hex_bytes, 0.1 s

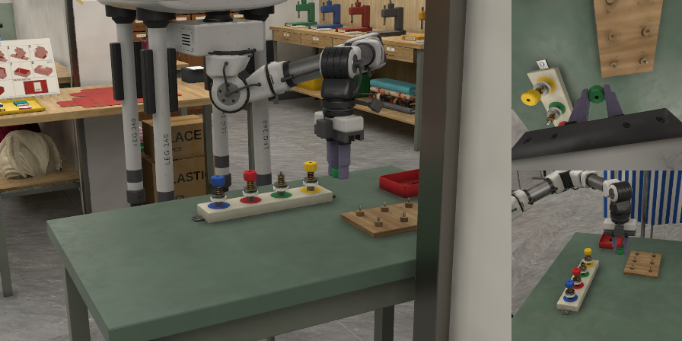R 162 400 1419, 1 100 -1, 48 -2 -88, 26. Base. Camera 500, -1 27 96, 100 3 0

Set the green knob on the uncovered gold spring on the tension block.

7726F27FC8037FE855DB3800800800
